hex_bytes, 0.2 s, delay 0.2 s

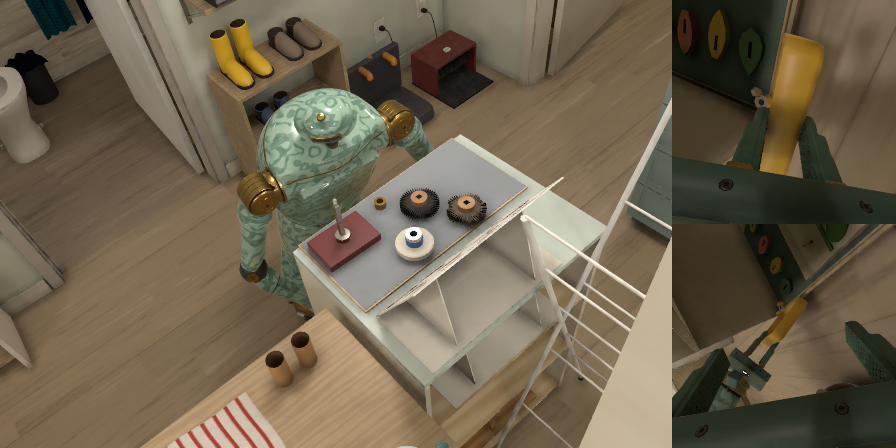R -157 1865 1153, 81 57 15, -56 82 -10, 110. L 81 1965 1318, 25 91 -32, -56 41 72, 29. Base. Camera 2113, -12 76 64, 99 15 0

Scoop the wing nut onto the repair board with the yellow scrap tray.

80080080080080080000180581D7F3800800800D30800800800
